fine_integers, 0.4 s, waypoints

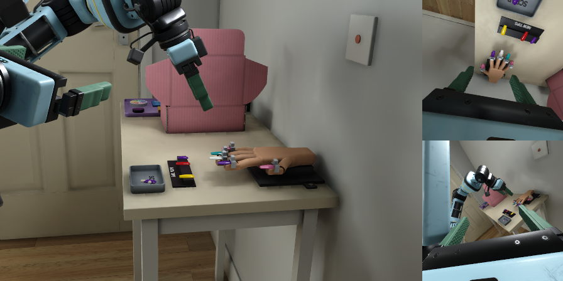R 387 -96 297, 37 93 -7, 88 -37 -29, 110. L 592 225 192, 43 3 -90, -8 100 0, 80. Camera 506 -648 399, 12 94 -32, 99 -11 4
38684,-9557,29734,-16209,-7851,-12363,11000,59214,22515,19185,-1098,26910,239,8039

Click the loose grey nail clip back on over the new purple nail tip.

38714,-9554,29721,-16212,-7849,-12365,11000,58279,22438,20488,-1104,26960,276,8039
